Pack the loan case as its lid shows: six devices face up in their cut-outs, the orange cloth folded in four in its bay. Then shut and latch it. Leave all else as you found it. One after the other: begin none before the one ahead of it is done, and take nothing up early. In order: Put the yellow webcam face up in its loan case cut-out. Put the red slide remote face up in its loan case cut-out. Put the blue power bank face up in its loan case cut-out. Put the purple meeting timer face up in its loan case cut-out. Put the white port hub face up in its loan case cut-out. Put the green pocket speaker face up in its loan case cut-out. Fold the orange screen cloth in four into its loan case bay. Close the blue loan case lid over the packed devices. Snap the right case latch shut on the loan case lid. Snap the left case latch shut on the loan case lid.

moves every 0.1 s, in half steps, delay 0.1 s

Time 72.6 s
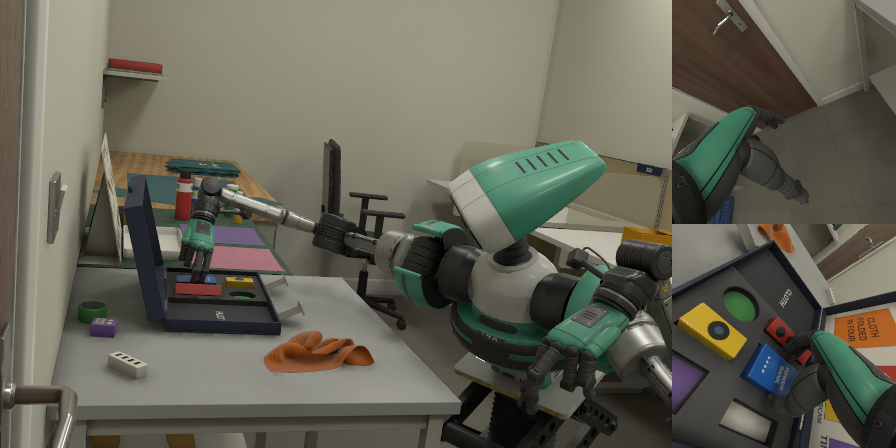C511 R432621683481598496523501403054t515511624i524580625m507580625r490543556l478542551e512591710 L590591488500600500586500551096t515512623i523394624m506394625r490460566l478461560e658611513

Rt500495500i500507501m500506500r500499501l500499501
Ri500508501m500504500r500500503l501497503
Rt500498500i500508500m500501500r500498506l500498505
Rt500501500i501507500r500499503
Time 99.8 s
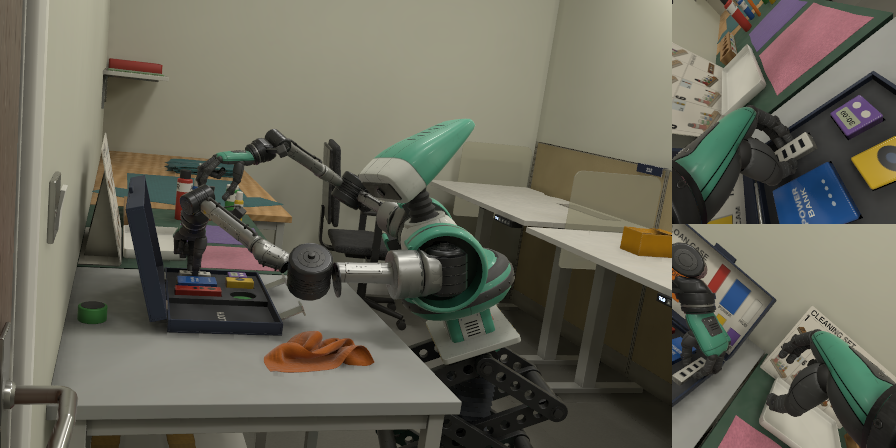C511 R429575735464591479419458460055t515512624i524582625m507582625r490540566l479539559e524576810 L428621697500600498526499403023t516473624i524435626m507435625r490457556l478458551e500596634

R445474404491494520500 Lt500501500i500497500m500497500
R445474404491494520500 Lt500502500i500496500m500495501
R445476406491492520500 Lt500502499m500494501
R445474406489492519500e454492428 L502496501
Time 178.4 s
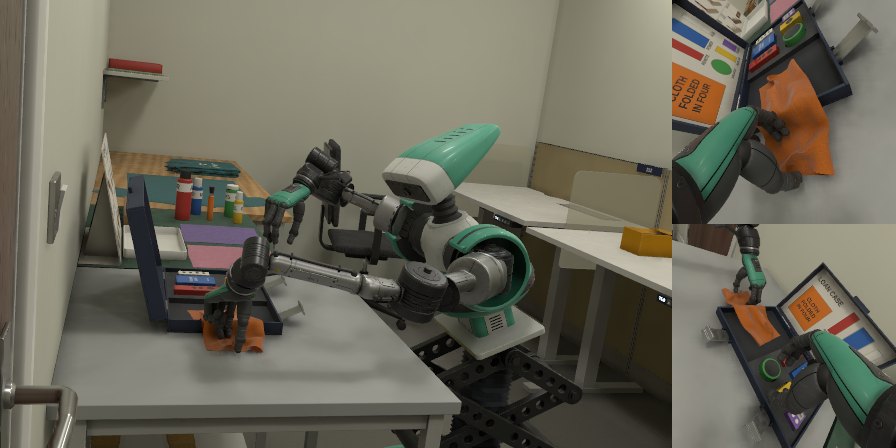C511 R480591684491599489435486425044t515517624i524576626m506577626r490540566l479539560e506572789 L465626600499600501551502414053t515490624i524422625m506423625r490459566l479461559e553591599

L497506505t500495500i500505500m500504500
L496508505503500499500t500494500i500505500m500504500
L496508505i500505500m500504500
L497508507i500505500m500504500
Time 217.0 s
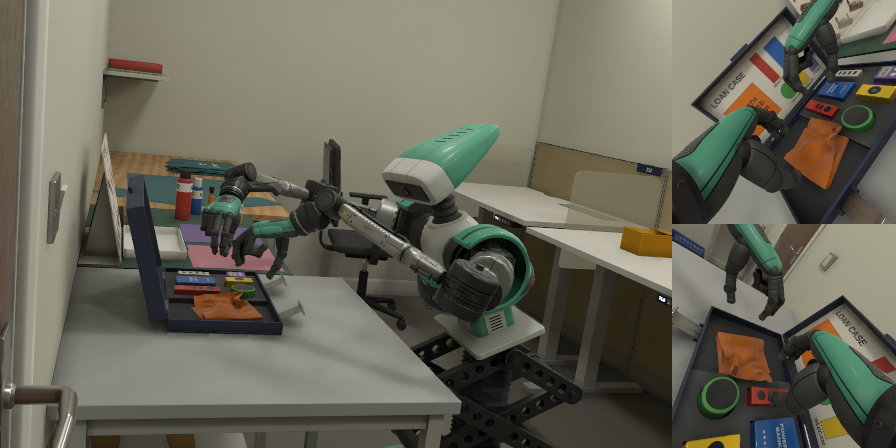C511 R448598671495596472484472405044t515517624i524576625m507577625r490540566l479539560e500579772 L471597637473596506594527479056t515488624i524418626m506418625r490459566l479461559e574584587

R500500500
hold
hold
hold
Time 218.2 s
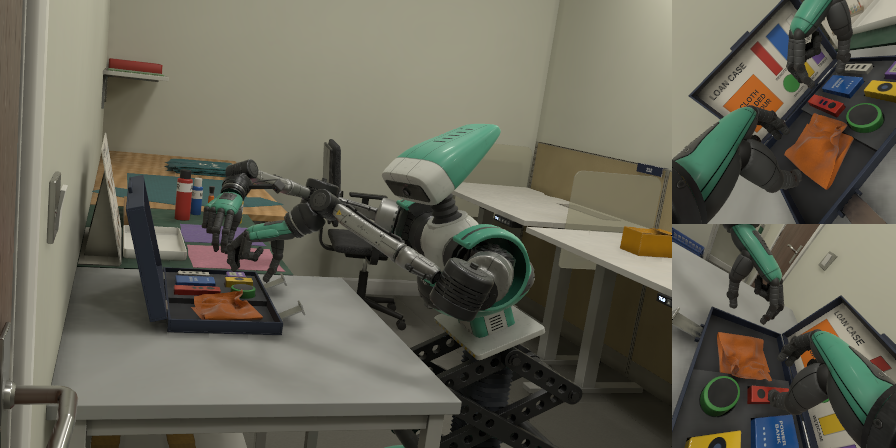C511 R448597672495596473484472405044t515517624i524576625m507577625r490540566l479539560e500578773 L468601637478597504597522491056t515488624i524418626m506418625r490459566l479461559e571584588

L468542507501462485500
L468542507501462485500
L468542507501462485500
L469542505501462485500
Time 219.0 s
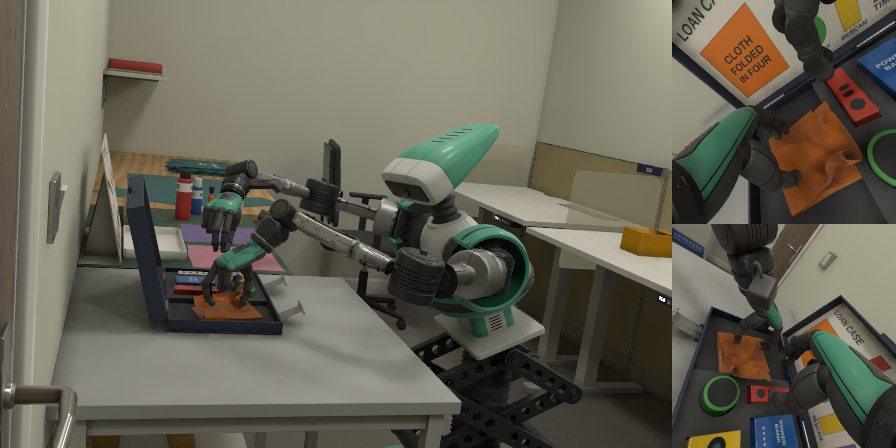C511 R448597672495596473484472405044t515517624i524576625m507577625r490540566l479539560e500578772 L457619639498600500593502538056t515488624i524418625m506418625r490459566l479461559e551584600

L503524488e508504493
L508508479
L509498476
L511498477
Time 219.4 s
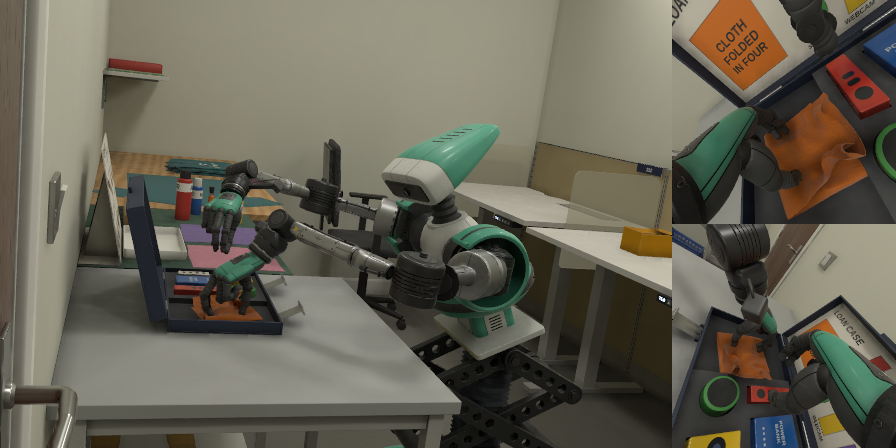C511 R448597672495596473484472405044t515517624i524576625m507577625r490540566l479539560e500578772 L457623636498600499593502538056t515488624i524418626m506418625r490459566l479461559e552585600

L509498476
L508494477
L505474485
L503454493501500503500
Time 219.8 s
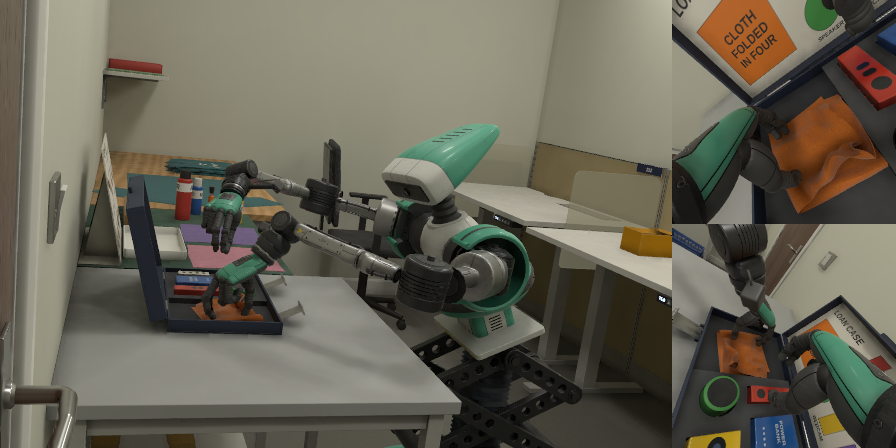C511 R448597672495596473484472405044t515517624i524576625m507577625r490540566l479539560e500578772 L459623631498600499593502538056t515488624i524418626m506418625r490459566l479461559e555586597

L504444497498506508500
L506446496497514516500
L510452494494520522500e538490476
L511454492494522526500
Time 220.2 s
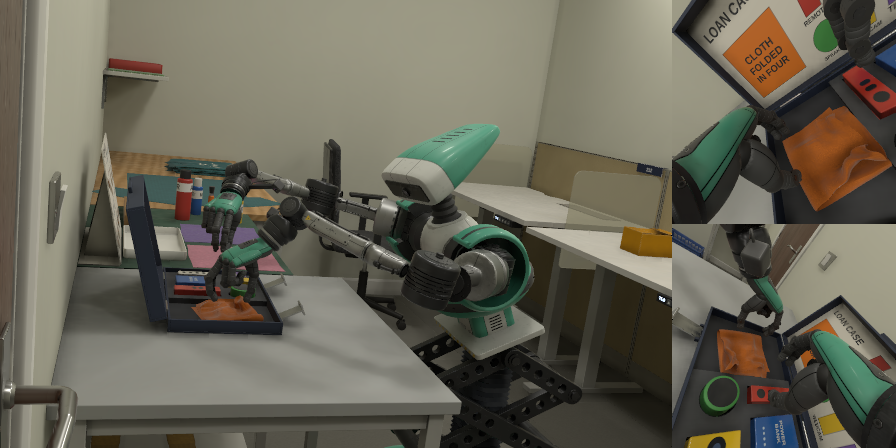C511 R448597672495596473484472405044t515517624i524576625m507577625r490540566l479539560e500578772 L460612630490599498594510532056t515488624i524418626m506418625r490459566l479461559e558584595

L511452492494522526500
L511454490494522526500
L509456491494524526500
L509458491495522524500
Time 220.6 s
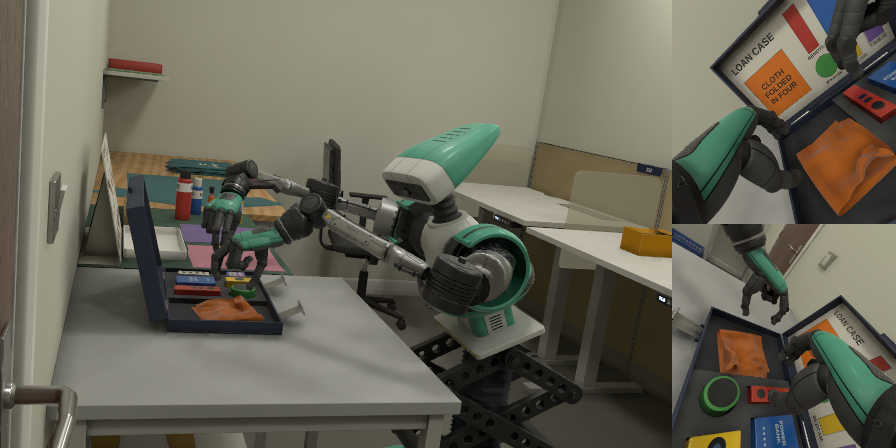C511 R448597672495596473484472405044t515517624i524576625m507577625r490540566l479539560e500578772 L461602628471596496594529516056t515488624i524418626m506418625r490459566l479461559e567583590

L507472494498514514500
hold
hold
hold
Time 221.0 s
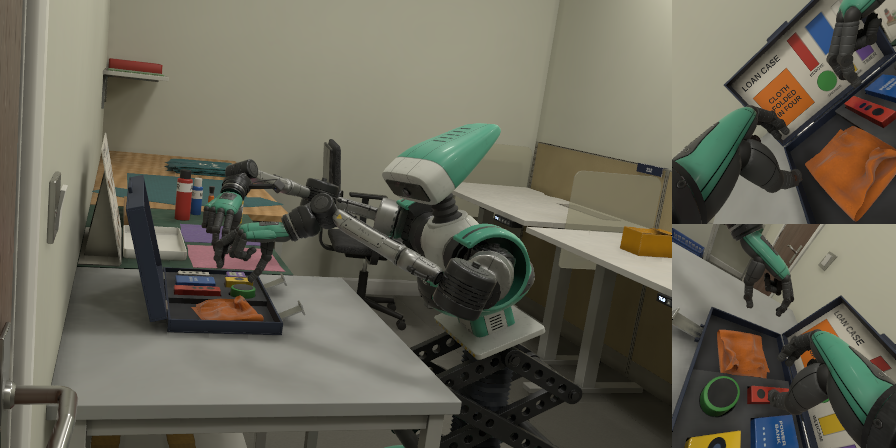C511 R448597672495596473484472405044t515517624i524576625m507577625r490540566l479539560e500578772 L462597627463593497593537507056t515488624i524418626m506418625r490459566l479461559e573584587

hold
hold
L500500500
L498500499
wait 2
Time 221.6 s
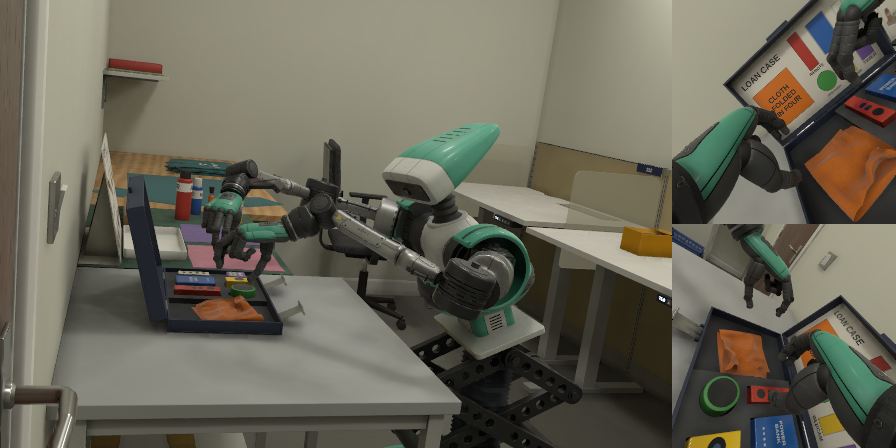C511 R448597672495596473484472405044t515517624i524576625m507577625r490540566l479539560e500578772 L461598627463593497593537507056t515488624i524418626m506418625r490459566l479461559e572584587

hold
R543504527497502501500e512498559 L466468488499498511500
R584510556493502501500e525502610 L427436476498498519500
R603512571491502500500 L410418475497498525500e450482525
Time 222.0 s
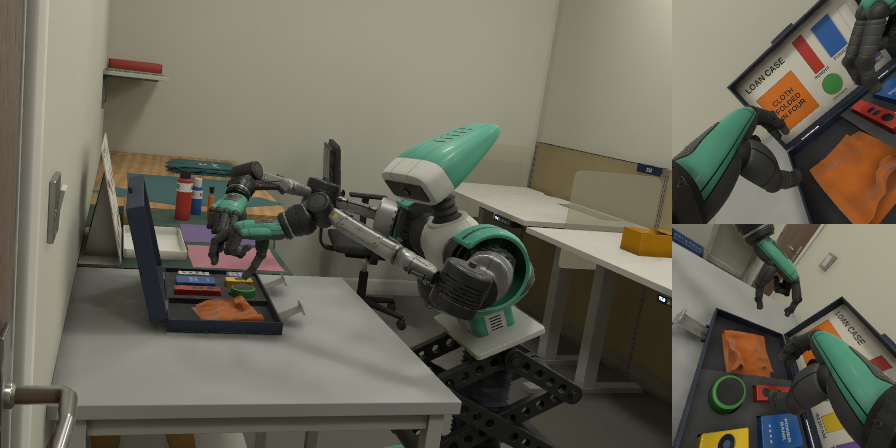C511 R453598675494596472484471406045t515517624i524576625m506577625r490540566l479539560e501578776 L456594625459591497591541508056t515488624i524418626m506418625r490459566l479461559e571584588

R602512569491502500500 L408416474497498525500e451478530
R595516561491502500500 L408418470499498526500e446482534
R590522554491502500500 L408420470499498526500e444484540
R589546551484506501500 L407422471499496526500e443482546
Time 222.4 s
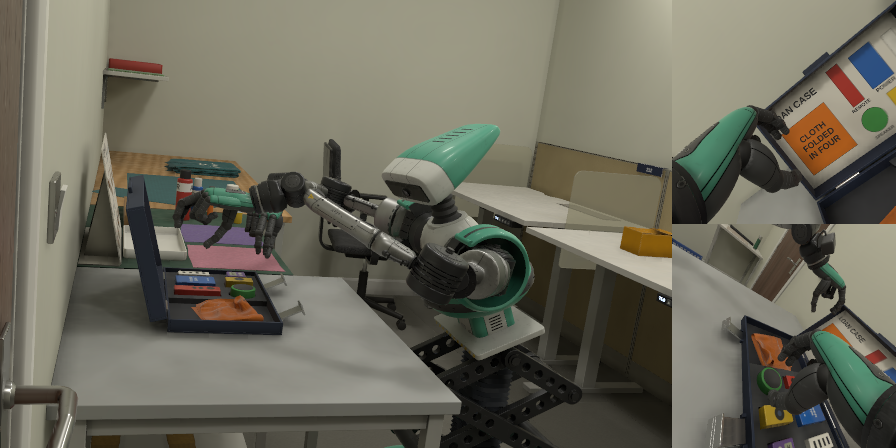C511 R473601688493593465482464408045t515517624i524576625m506577625r490540566l479539560e510580800 L437577619444583495583556508056t515488624i524418626m506418625r490459566l479461559e560580594

R590562549476508504500 L414422472497496525500e445478551
R564548533481506502500 L446450483497498516500
R528516511
L498498495500498504500
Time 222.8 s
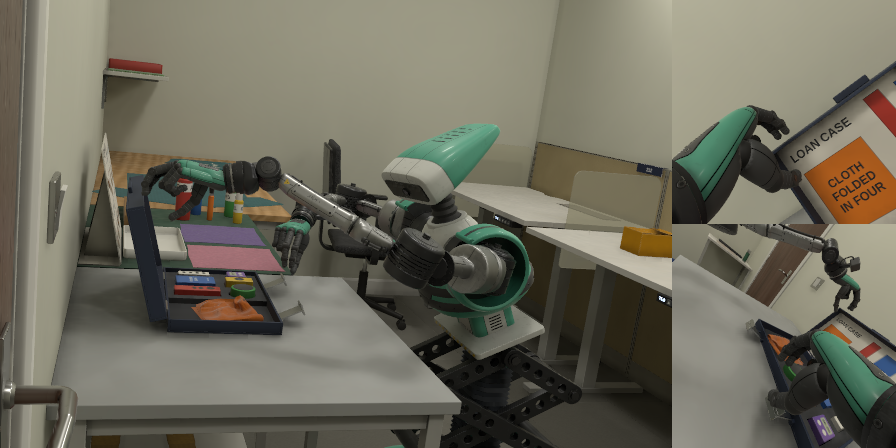C511 R487610695488588454479452415045t515517624i524576625m506577625r490540566l479539560e523586817 L423564615435575493575566508056t515488624i524418625m506418625r490459566l479461559e550576603

hold
hold
hold
hold
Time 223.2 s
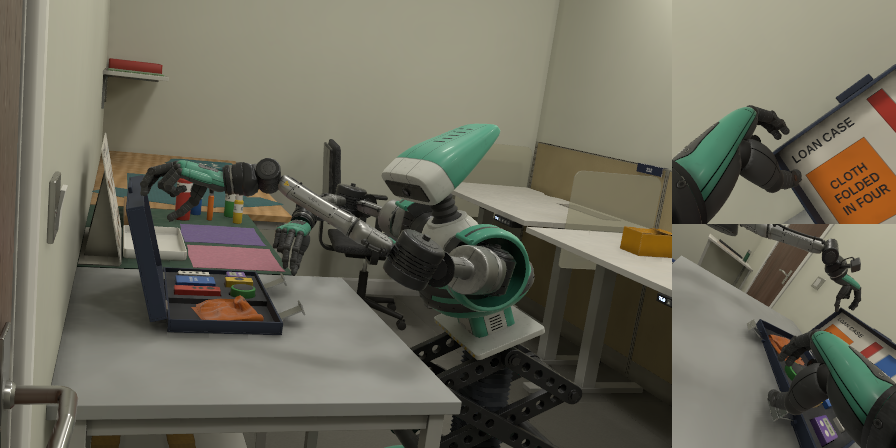C511 R487611695489588454479453414045t515517624i524576625m506577625r490540566l479539560e523586817 L422564615434574492574567508056t515488624i524418625m506418625r490459566l479461559e550576603

L500498500
L499498502
L501498503
hold
hold
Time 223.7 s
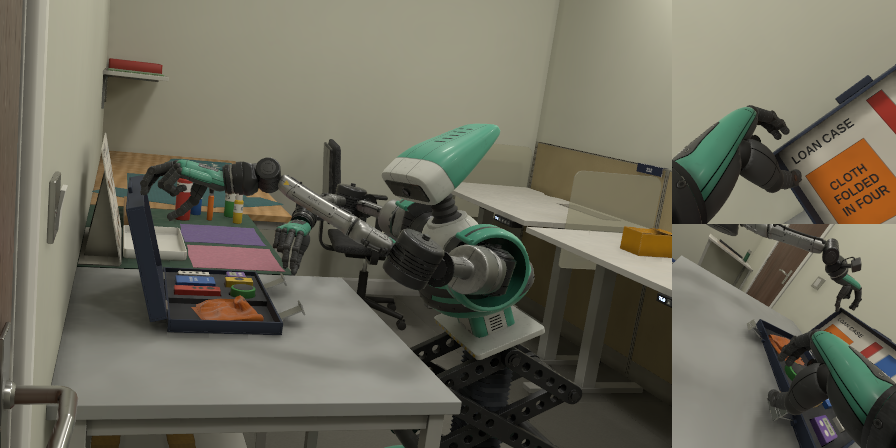C511 R487611695489588454479453414045t515517624i524576625m506577625r490540566l479539560e523586817 L422564615433574492574567509056t515488624i524418625m506418625r490459566l479461559e549576603

hold
L469508485
L438520473500502500500
L433532473
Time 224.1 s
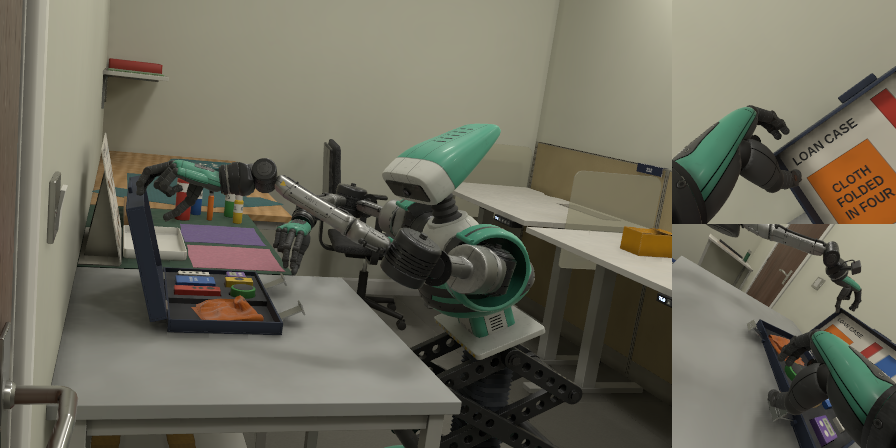C511 R488611695489588454479453414045t515517624i524576625m506577625r490540566l479539560e523586817 L419565613434574493574567508056t515488624i524418626m506418625r490459566l479461559e548576605

L450536479
L484532488
L514530498
L540524504501502498500e540514448
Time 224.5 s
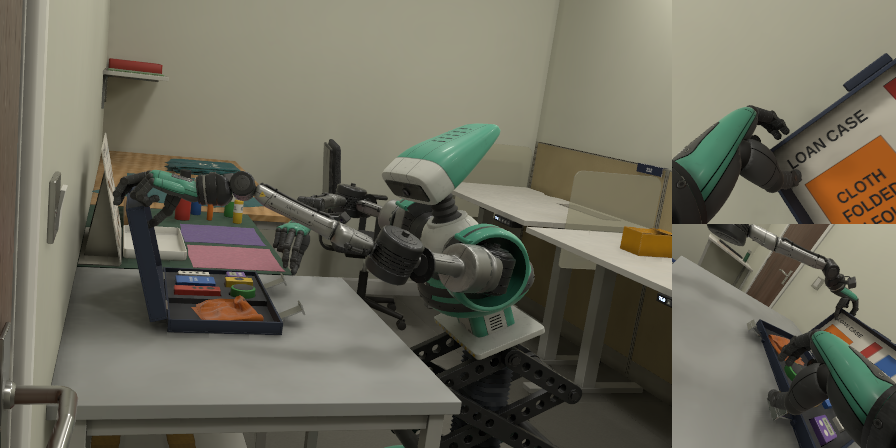C511 R488610695489588454479453414045t515517624i524576625m506577625r490540566l479539560e523586817 L412570610433574493574567508056t515488624i524418626m506418625r490459564l479461559e541578613

L554510508501506498500r500501502e551508440
L570496511501512498500e563506437
L585492512501518498500i500508500m500504499r500501502
L596494512503522499500i500511500m500506499r500501502
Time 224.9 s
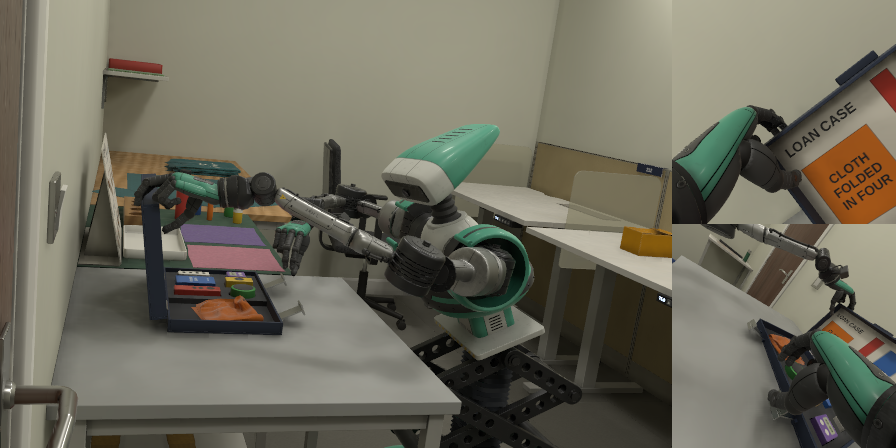C511 R487611695489588454479453414045t515517624i524576625m506577625r490540566l479539560e523586817 L423570612433574496574568503062t515489624i524410625m506414626r490460565l479461559e550579602

L603500516501522498500i499512500
L608508520501518498500i499512500m500502500
L608512525500514500500m500499501e593514453
L610524526503508504500r500499499e601512460
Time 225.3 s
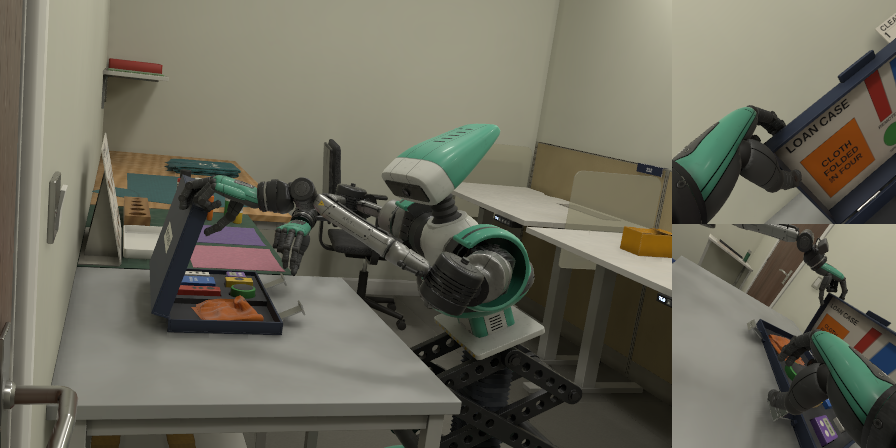C511 R487611695489588454479453414045t515517624i524576625m506577625r490540566l479539560e523586817 L444570616432573505573568494053t515489624i523422625m506419625r490461567l479461559e567583590

L605538526503504508500i500499500m500499500e602520467
L597554524502502510500i500496500
L587574522501502512500i500495500
L573580519503500512500
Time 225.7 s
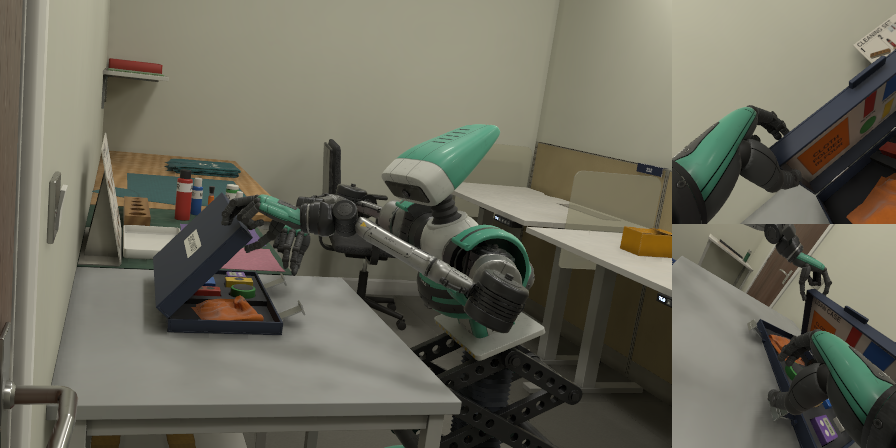C511 R487611695489588454479453414045t515517624i524576625m506577625r490540566l479539560e523586817 L464579621428569507568573493054t515489624i523421625m506418625r490460566l479461559e587587583

L560584518503500512500
L546584515501502512500
L534580512502502510500
L523568508503502508500
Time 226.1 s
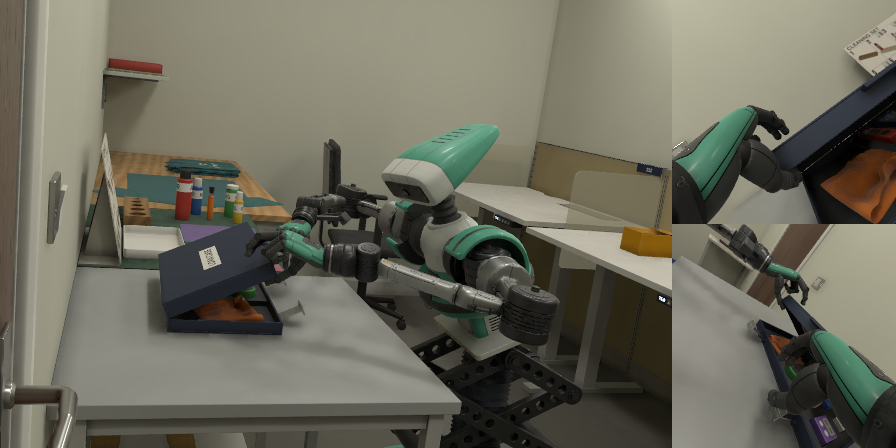C511 R487611695489588454479453414045t515517624i524576625m506577625r490540566l479539560e523586817 L475595624422562508562579494056t515489624i523418625m506418625r490460566l479461559e603591582

L517556506501502507500
L511544505499500506500
L507536503500500504500t500498500
L505534503502500505500
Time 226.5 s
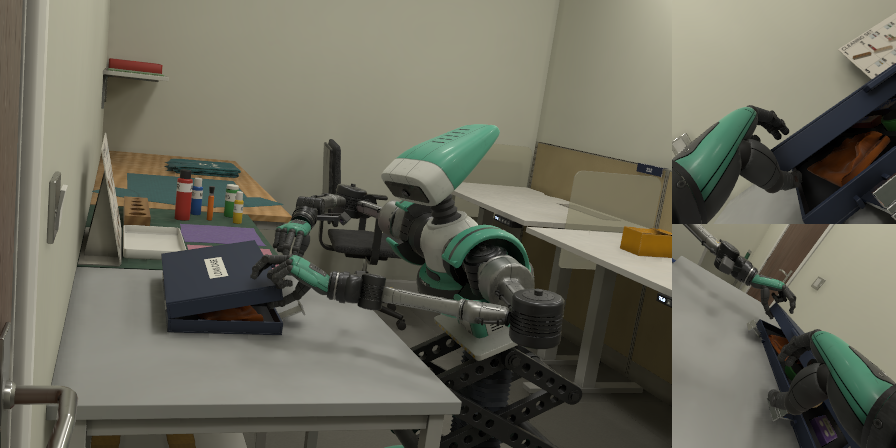C511 R487611695489588454479453414045t515517624i524576625m506577625r490540566l479539560e523586817 L478606625419558508558582494057t515490624i523418625m506418625r490460566l479461559e607593582

L506530501
L514520504501500503500
L522508506
L528502507t500498500
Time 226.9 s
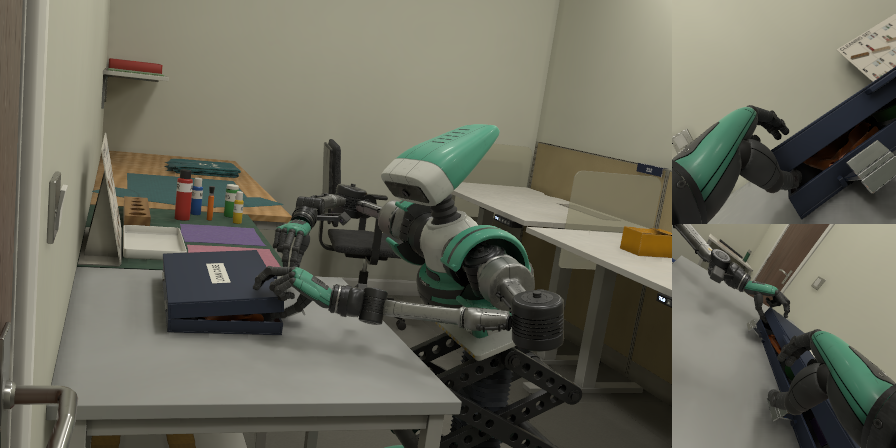C511 R487611695489588454479453414045t515517624i524576625m506577625r490540566l479539560e523586817 L480612626417556509556583495056t515489624i523418625m506418625r490460566l479461559e608593582

L530500507t500499500i500503500m500503500
L540486510i500505500m500505500
L546468511t500501500m500505500
L532438507t500491500r500500499
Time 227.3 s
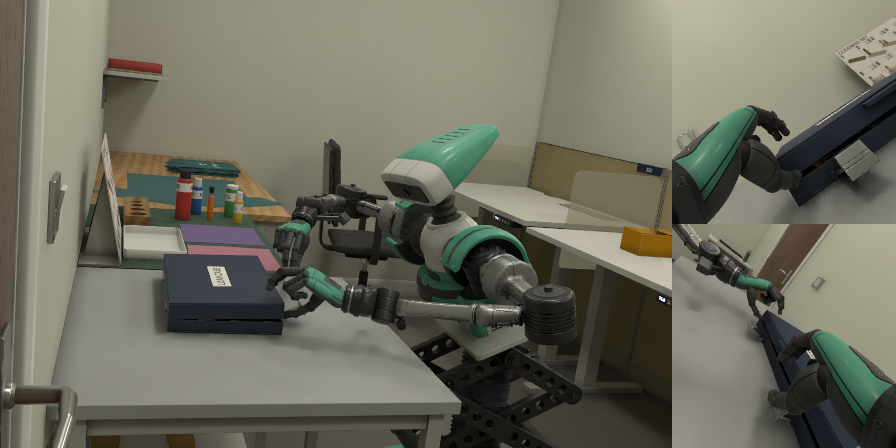C511 R487611695489588454479453414045t515517624i524576625m506577625r490540566l479539560e523586817 L487610627417556509556583495052t515489624i523422625m506422625r490460566l479461559e613590583

L511422505498502499500t501489499i500503500m500502499r500500497l500500498
L489430515495506491500t500499500i500501500m500501500r500501500l500500501
L475446526493510486500t500501500r500500501l500500501
L467468537492514480500
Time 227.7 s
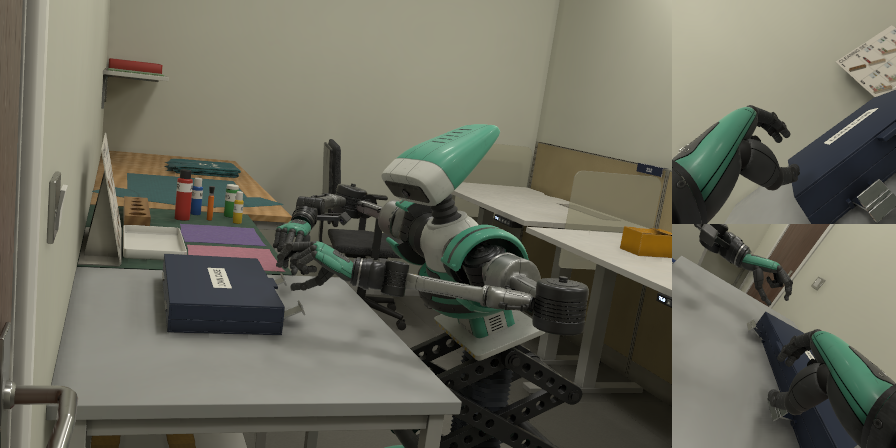C511 R487611695489588454479453414045t515517624i524576625m506577625r490540566l479539560e523586817 L489597630420559509558581492044t515483624i523424625m506424625r490460565l479461559e618586584

L463488545489516477500
L462502553487518476500
L456506559486522473500
L444508571483526465500
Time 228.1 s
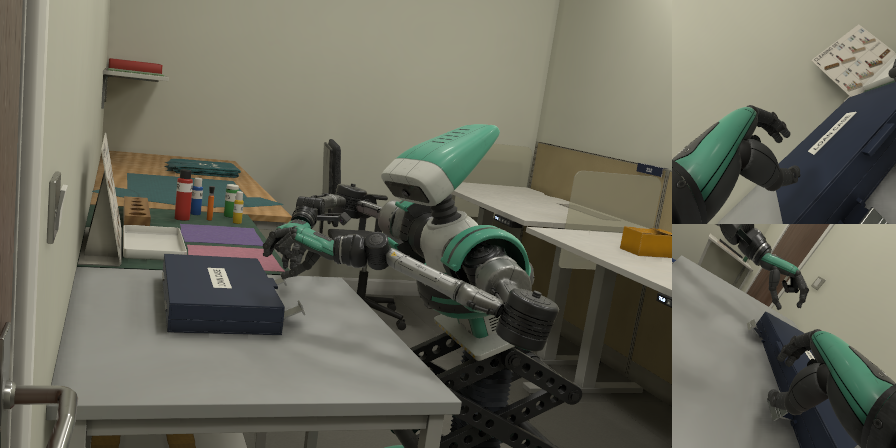C511 R487611695489588454479453414045t515517624i524576625m506577625r490540566l479539560e523586817 L481595639431572513569570479044t515483624i523424625m506424625r490460566l479461560e603594582

L433510585480532459500
L428510596479534457500
L429510597479534457500e338478571
L429510597477534456500
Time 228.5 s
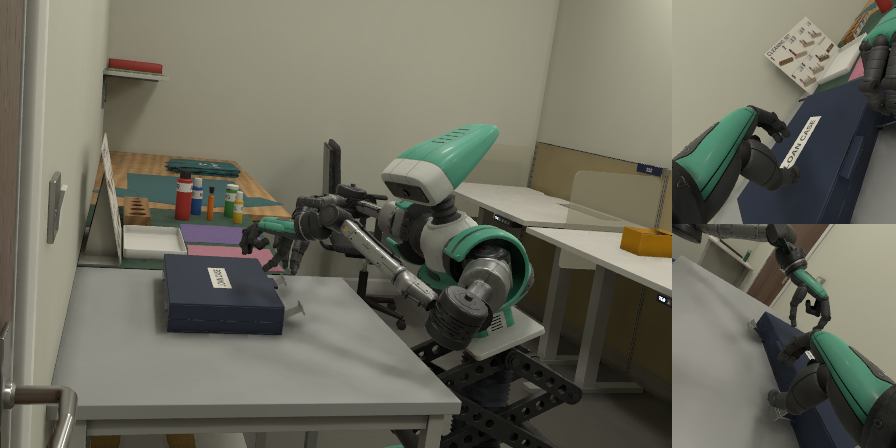C511 R487611695489588455479453414045t515517624i524576625m506577625r490540566l479539560e523586817 L468597657458590514578543455044t515483624i523424625m506424625r490460566l479461560e571599588

L429510594478534458500
L430512591480532459500
L435512580481528465500
L460506552487516476500
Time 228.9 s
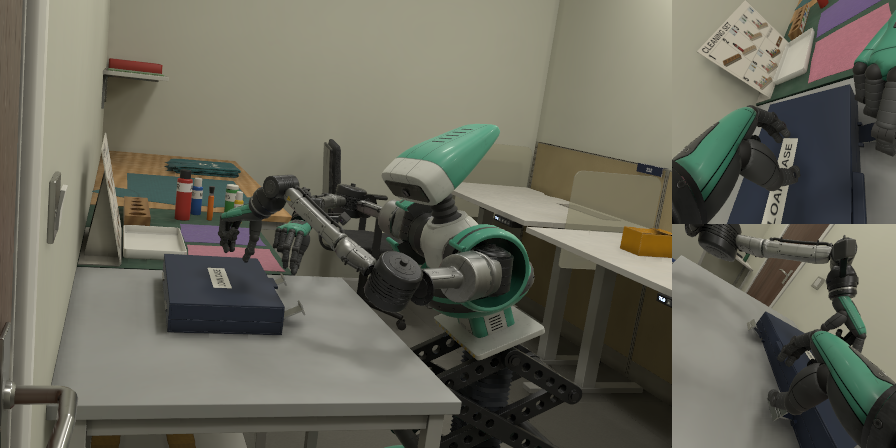C511 R487611695489588454479453414045t515517624i524576625m506577625r490540566l479539560e523586817 L455600676491599506572511432044t515483624i523424625m506424625r490460566l479461560e542590610

L483502521
L498500499
L500500496501500503500
hold
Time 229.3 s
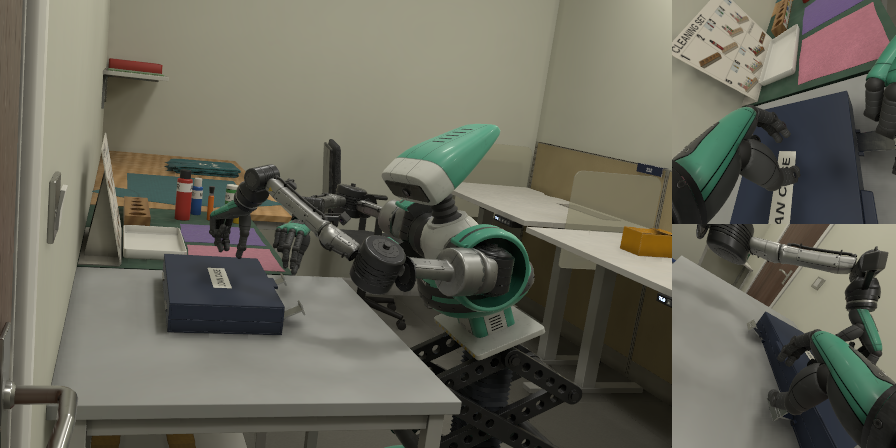C511 R487611695489588454479453414045t515517624i524576625m506577625r490540566l479539560e523586817 L451601680498600502570503428044t515483624i523424625m506424625r490460566l479461560e534586622

hold
hold
hold
L501500498
L500500496
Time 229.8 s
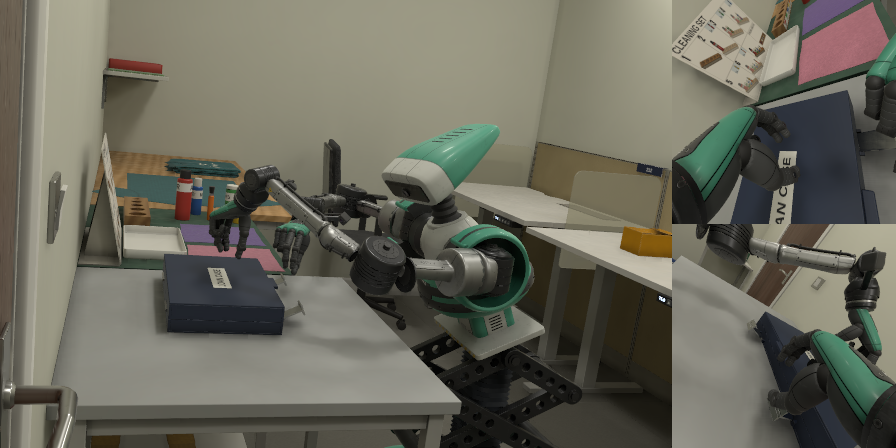C511 R487611695489588454479453414045t515517624i524576625m506577625r490540566l479539560e523586817 L451601680498600503569503428044t515483624i523424625m506424625r490460566l479461560e534586622

hold
L501500498
hold
hold
R496528500 L500514504500498500500
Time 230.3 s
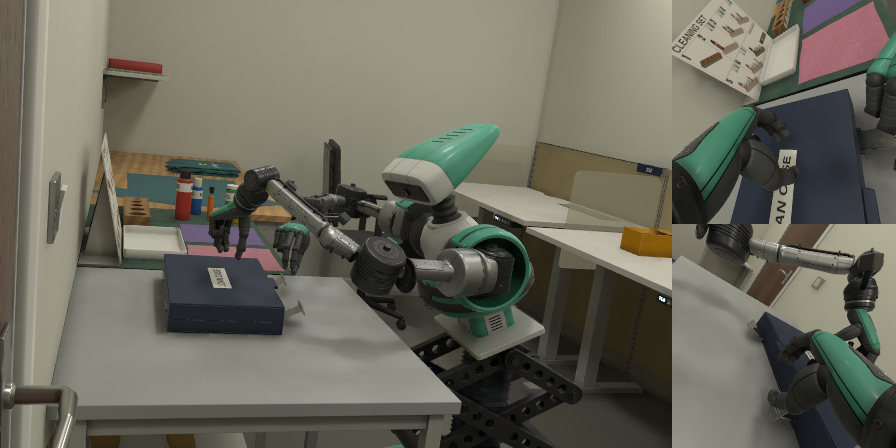C511 R487611695489588454479453414045t515517624i524576625m506577625r490540566l479539560e523586817 L451601680498600503569503428044t515483624i523424625m506424625r490460566l479461560e534586622

R490554502 L499530506
R480554499500502500500 L497540505
R471530495 L496538505
R475498492 L498530504e503510495
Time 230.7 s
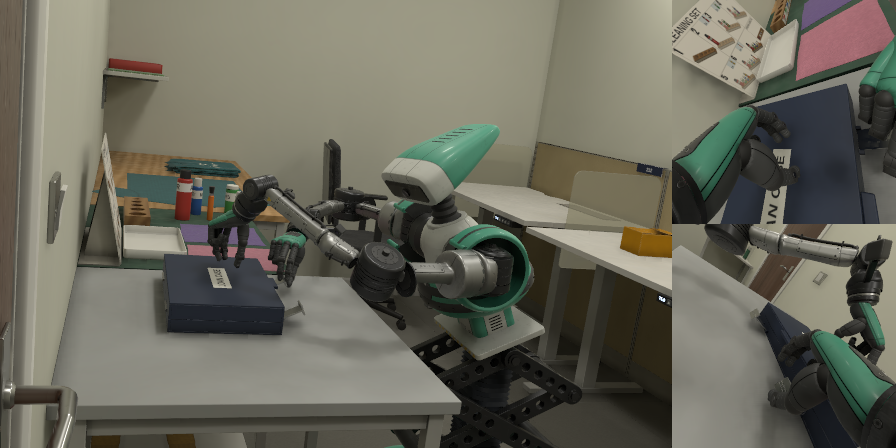C511 R484620695489588454478453414045t516517624i524576625m506577625r490540566l479539560e523588817 L451607681498600502570503429044t515483624i523424625m506424625r490460566l479461560e534589621

R478474494 L501524503
R478462494t498501500 L502520501t500499500
R475462492 L500528500
R470468493 L498530499
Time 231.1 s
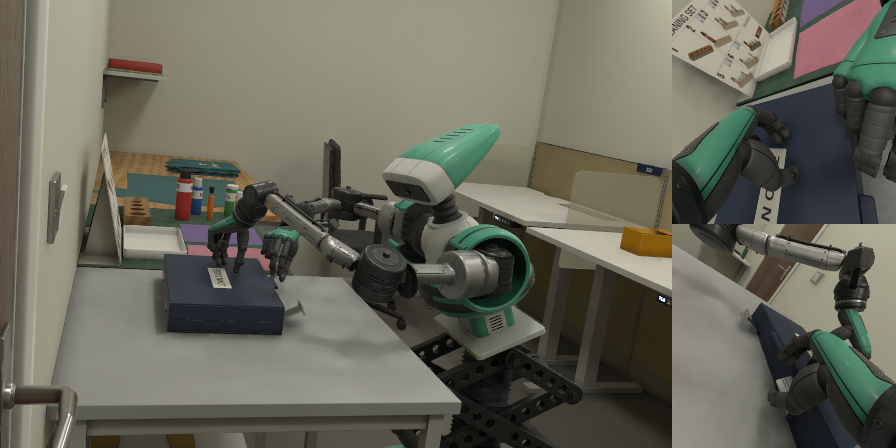C511 R480615694488588455478453414045t515517624i524576625m506577625r490540566l479539560e520588815 L451610681497600502570504429044t514483624i523424625m506424625r490460566l479461560e535590621

R470474493t499501500
R470486493 Lt502500501
R474494494e490494489
R476500495e492494489 L498528499t503500502
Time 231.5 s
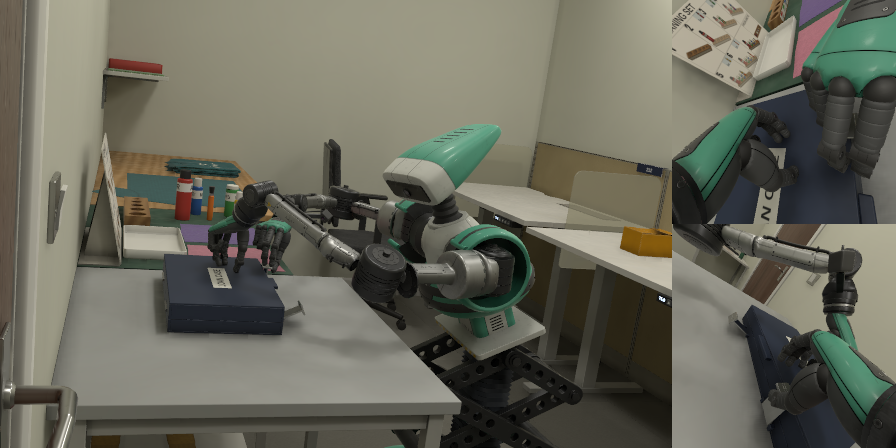C511 R474610692489588455478453414044t515517624i524576625m506577625r490540566l479539560e517587811 L451610681498600502570503429043t514482623i523424625m506424625r490460566l479461560e534590621

R474498494t499501500
R472500493
R472500493t493505499 Lt504501501
R476500495t491507499 Lt505502501
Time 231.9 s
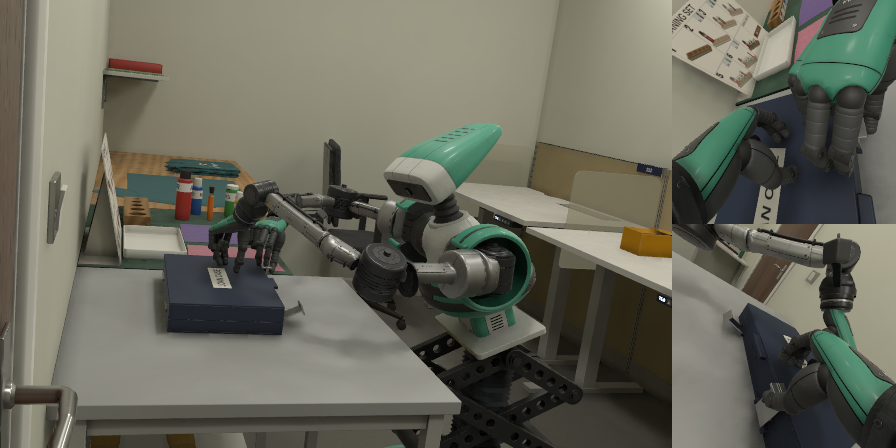C511 R471610691489589455478453414050t523512625i524576625m506577625r490540566l479539560e516587809 L451609681498600501570503429042t513481625i523424625m506424625r490460566l479461560e535590621

Rt489509499
Rt488511499 Lt506503501
Rt487512499
R491500500t486513499 L496526498
R514500507t484514498 L496510498t507504501
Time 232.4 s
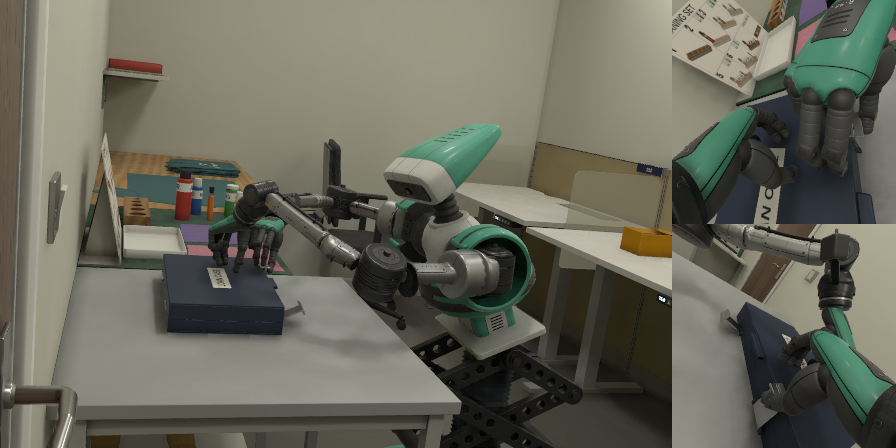C511 R470610691489589455478453414050t523511625i524576625m506577625r490540566l479539560e515587809 L451609681498600501570503428042t513481624i523424625m506424625r490460566l479461560e535590621

R541496513t483515498 L498490499
R548480516t487513497 L503462495t507505500
R542462520 L512438484t502502500
R522452524t501500500 L535444455t497499499
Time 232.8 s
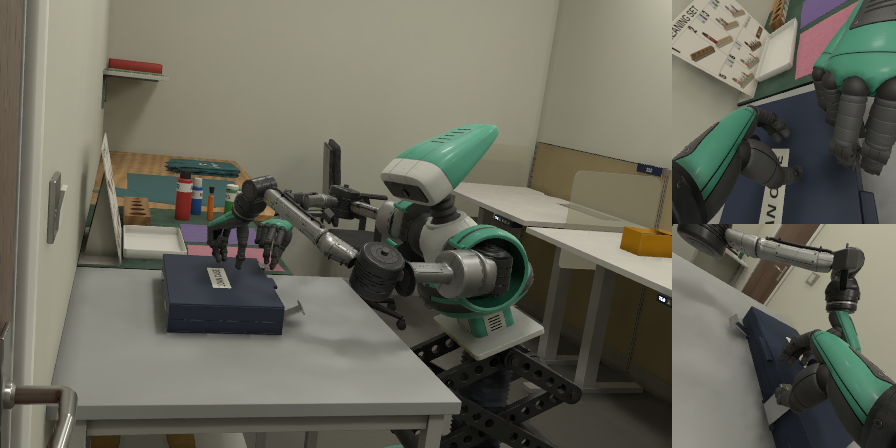C511 R477608694488588454478453415036t506526622i524576625m506577625r490540566l479539560e519586813 L451605680498600502570503429046t520485625i523424625m506424625r490460566l479461560e534589621

R498454528t508493502 L552468427t495498499
R477458525t509491502 L561482409e555506422
R467466518 L564486407t498499500e561506423
R454478504e484492483 L569486411e565506429
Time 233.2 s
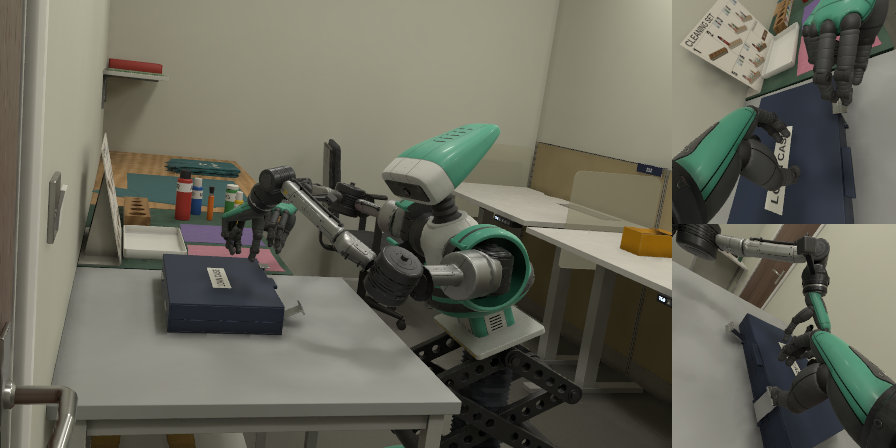C511 R476598699488588454478453414042t513520624i524576625m506577625r490540566l479539560e522585816 L462598665497600503570504429044t515483624i523424625m506424625r490460566l479461560e542588610

R442494492t501498500e472496471 L574490418502500501500
R434500480e465494461 L584496429511500510500
R439506471 L594508443521502517500
R453504455507500499500 L606516459530504525500
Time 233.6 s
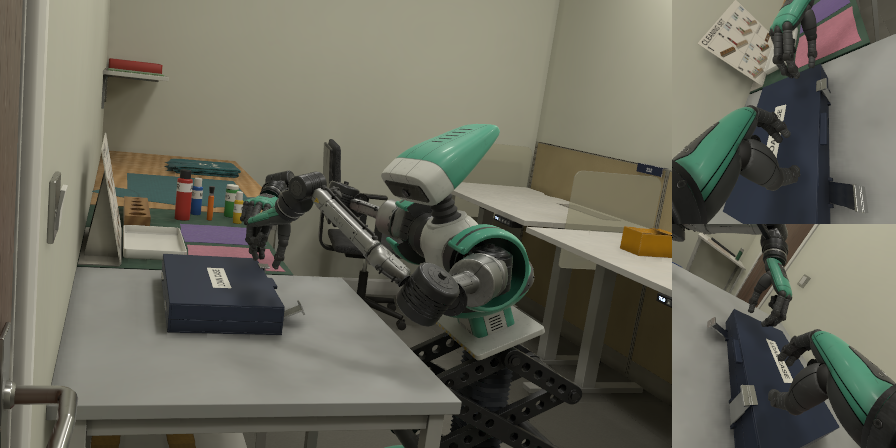C511 R464597697489588454478453414044t515517624i524576625m506577625r490540566l479539560e517584810 L477596650492599507570511429044t515483624i523424625m506424625r490460566l479461560e557591595

R467506438512500497500 L611524475535506530500
R482506416520502496500 L603532489535504530500
R495506403524502496500e458456402 L582540504530504525500
R504506393527502495500e466448391 L540554523519502516500
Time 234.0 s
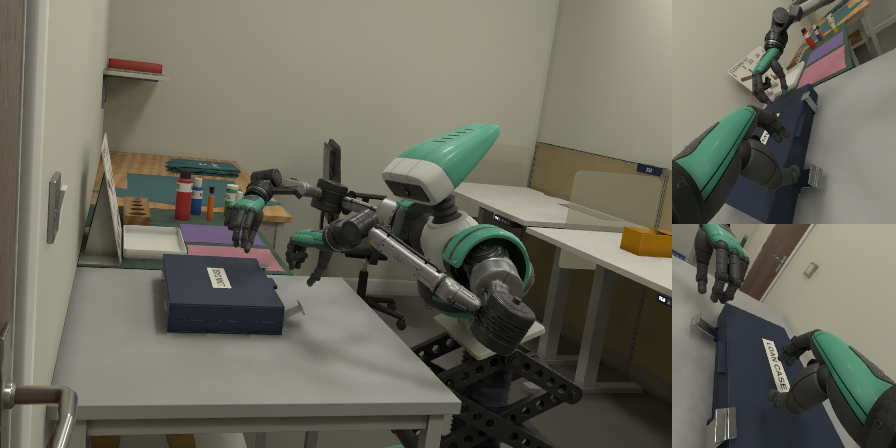C511 R458598683492593464477463410044t515517624i524576625m506577625r490540566l479539560e507581796 L498601646472591529562541433044t515483624i523424625m506424625r490460566l479461560e592597583

R507508393527502495500 L502562534
R506510390528502493500 L489544528
R507510388526502492500 L495518511
R509506387525502494500
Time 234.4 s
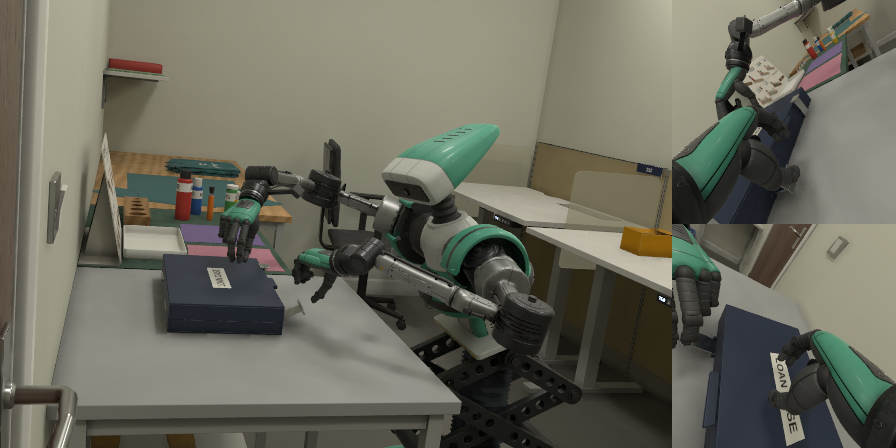C511 R459600661497598483475483405044t515517624i524576625m506577625r490540566l479539560e501572771 L499611652468588535560547435044t515483624i523424625m506424625r490460566l479461560e601596582

R510506396524502496500e523480349
R507504435516502499500 L500500500
R503502475
hold
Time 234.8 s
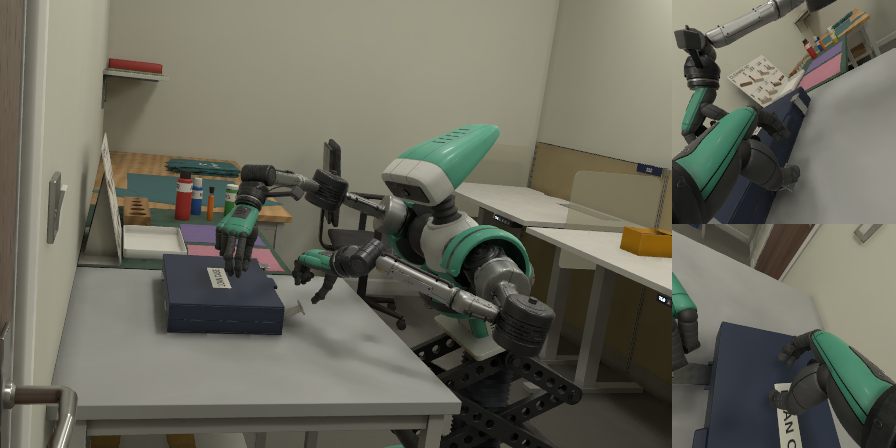C511 R461601644499600497474497404044t515517624i524576625m506577625r490540566l479539560e504568743 L499611651468588535560547435044t515483624i523424625m506424625r490460566l479461560e601596582

hold
hold
hold
R498500499
